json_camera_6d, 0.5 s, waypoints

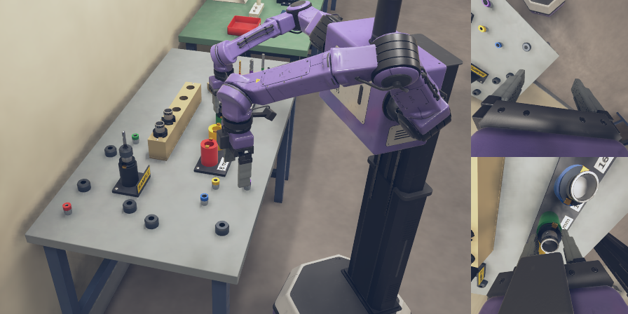R -42 -178 1928, -1 80 60, 93 -21 31, 48. L 2 29 1309, -1 80 60, 33 57 -75, 94. Base. Camera 1125, 1 -80 -60
{"right": {"position": [-0.042, -0.178, 1.928], "rotation": [-0.373, -0.562, 0.739, 0.928, -0.213, 0.306], "gripper": 0.048}, "left": {"position": [0.002, 0.029, 1.309], "rotation": [0.943, -0.187, 0.274, 0.332, 0.567, -0.754], "gripper": 0.094}, "base": [0.000, 0.000, 0.000]}

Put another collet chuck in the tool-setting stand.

{"right": {"position": [-0.060, -0.212, 1.900], "rotation": [-0.468, -0.535, 0.703, 0.884, -0.271, 0.382], "gripper": 0.048}, "left": {"position": [0.002, 0.029, 1.309], "rotation": [0.943, -0.187, 0.275, 0.332, 0.566, -0.754], "gripper": 0.094}, "base": [0.000, 0.000, 0.000]}
